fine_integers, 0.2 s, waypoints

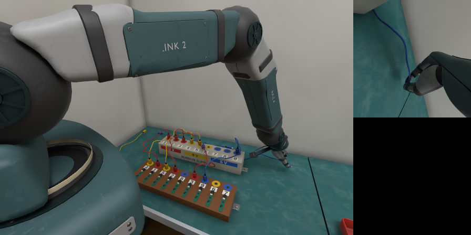R 751 -134 47, 23 -48 -85, 90 43 0, 0, tips 15 36 124, 16 59 126, 6 44 65. Base. Camera 62 -236 508, 64 66 -39, 70 -71 -6
75099,-13419,4672,14105,22300,-4068,42,1512,3595,12437,1596,5883,12552,635,4391,6496,0,0,0

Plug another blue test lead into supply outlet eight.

76231,-13656,6542,14543,22226,-3825,0,1706,4686,12132,1695,4883,12252,635,4491,6396,0,0,-1
